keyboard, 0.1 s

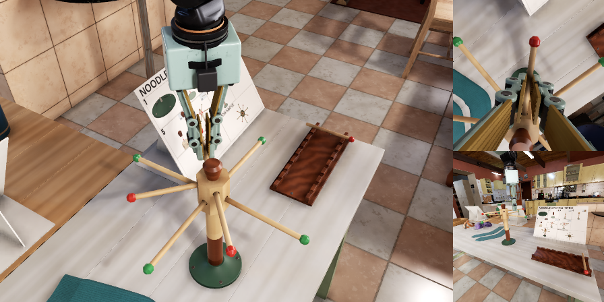R -43 570 639, 0 100 0, 98 0 21, 8. Camera 856, 0 67 74, 100 0 0

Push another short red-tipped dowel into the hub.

> s2 x8
